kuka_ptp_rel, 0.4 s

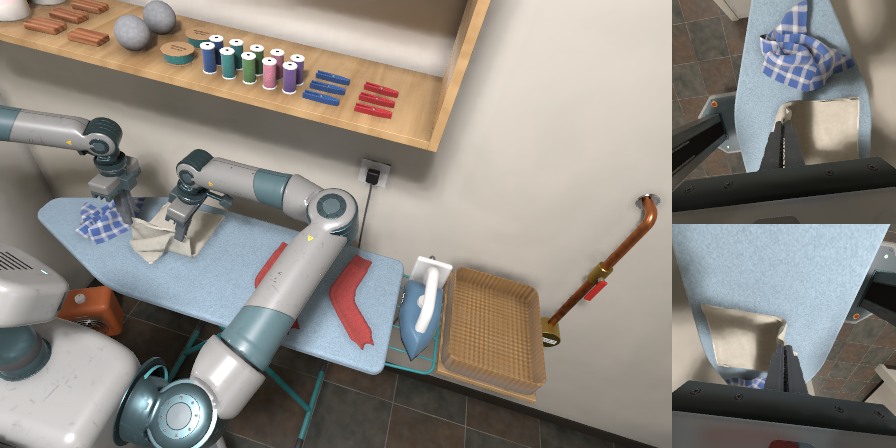R joints 109 21 -97 108 -70 67 -5, 518 48 990, -3 31 -95, -100 1 3, 3. L joints 123 41 -113 114 -66 80 -24, 524 203 992, -3 0 -100, 100 -1 -3, 4. Torso joints 611. Base. Camera -109 -448 1844, 69 9 -72, 25 -96 11

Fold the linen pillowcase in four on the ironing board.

R: PTP_REL {A1 -2.98, A2 -3.34, A3 0.68, A4 -15.44, A5 4.16, A6 5.91, A7 -11.57}
R: GRIP(0.6)
L: PTP_REL {A1 -4.96, A2 -5.81, A3 -0.24, A4 -17.07, A5 2.20, A6 3.27, A7 -10.71}
L: GRIP(5.1)
